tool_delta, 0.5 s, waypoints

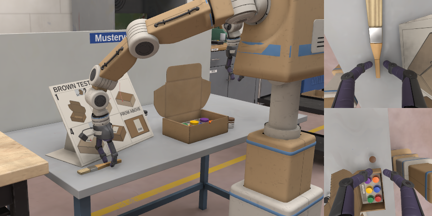R 333 306 1742, 15 98 9, 55 0 -84, 24, tips 0 -21 146, 0 20 147. L -177 532 1299, 13 98 12, -66 0 75, 24, tips 0 20 146, 0 -21 146. Base. Camera 548, 0 25 97, 100 -2 0

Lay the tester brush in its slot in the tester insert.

R499500500500500500501t500500500i500500500 L500499502500500500478t500494500i500506500 B500500500
